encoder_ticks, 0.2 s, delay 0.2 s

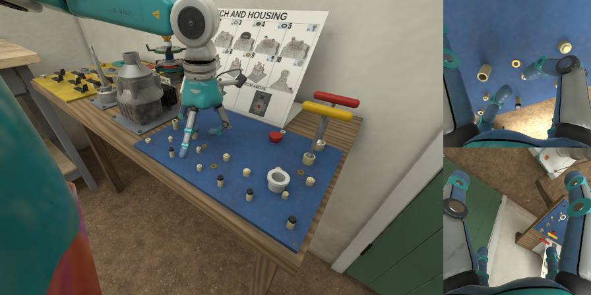R joints 121 70 -78 96 127 -109 -32, 383 -249 1301, 0 0 -100, 0 100 0, 126, tips 0 -73 123, 72 0 123, 0 72 123, -72 0 123. L joints 34 73 -52 118 -111 79 -13, 358 362 848, 0 1 -100, 45 -89 0, 23, tips 0 19 111, 94 0 110, 0 -18 111, -93 0 111. Torso joints 483. Base. Head 47 37. Camera 135 64 1089, 54 58 -61, 73 -68 0
3427,2847,1166,3138,3488,807,1680,126,0,-73,123,72,0,123,0,72,123,-72,0,123,2430,2874,1460,3388,787,2946,1902,23,0,19,111,94,0,110,0,-18,111,-93,0,111,483,0,0,2048,2585,2474

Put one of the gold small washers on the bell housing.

3427,2847,1166,3138,3488,807,1680,126,0,-73,123,72,0,123,0,72,123,-72,0,123,2404,2840,1434,3350,732,2913,1895,23,0,19,111,97,0,108,0,-18,111,-96,0,108,482,0,0,2048,2584,2473
